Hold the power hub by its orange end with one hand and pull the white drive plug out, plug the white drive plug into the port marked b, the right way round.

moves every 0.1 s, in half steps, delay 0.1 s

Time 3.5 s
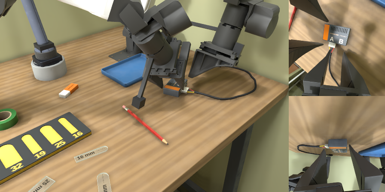C533 R515595402539574555412514545058 L529592408467591476540536584031

hold
R495526507503500506500 L495508497
R497530507 L493510493
R497530509 L492512491
R495526509503498504500 L490514489
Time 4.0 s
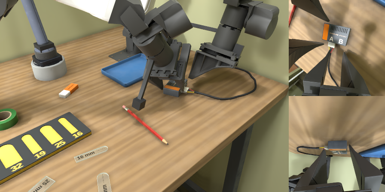C533 R515597402539574555412513545058 L529593408467591476540536584031

R497522509 L486516488
R497518509503500504460 L484516488
R499510504502500502460 L484516488501500506500
R498508500500500502460 L486516490
R477534498496500513490 L486518490
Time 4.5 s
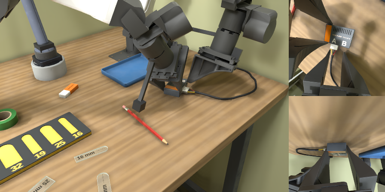C533 R515598402539574555412513545045 L527594406467591476539537584031

R454566493494502525490 L487516492
R429596486490504540490 L489512494
R406622483488504551500 L491510495
R402626482487504553500 L491508497499500504500
R404626482
